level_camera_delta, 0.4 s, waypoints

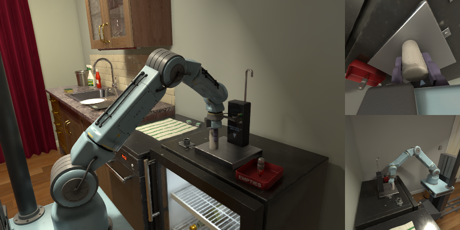R 168 388 943, 1 100 0, -10 1 100, 38. Base. Camera 474, -1 28 96, 100 4 0

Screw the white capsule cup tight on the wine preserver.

R497501500500518500462 B500500500
